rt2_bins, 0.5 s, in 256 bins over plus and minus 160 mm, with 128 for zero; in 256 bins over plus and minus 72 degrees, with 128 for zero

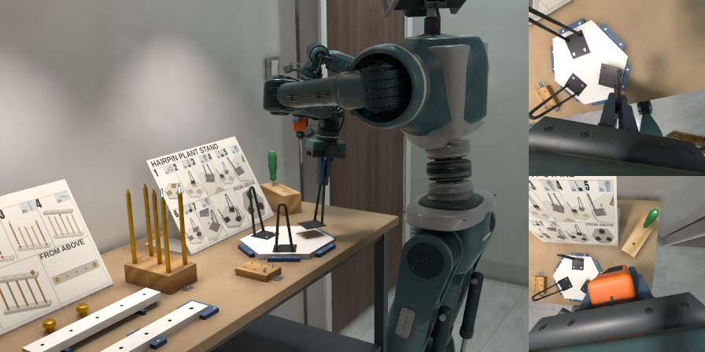R 545 -213 341, 31 8 -95, 28 -96 1, 42. L 391 -93 176, 7 13 -99, -52 -84 -15, 8. Base. Camera -540 1491 647, 57 -79 -24, -82 -58 -4

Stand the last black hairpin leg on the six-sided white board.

0 128 128 128 128 128 128 181 128 127 121 128 128 128 254 128 128 128
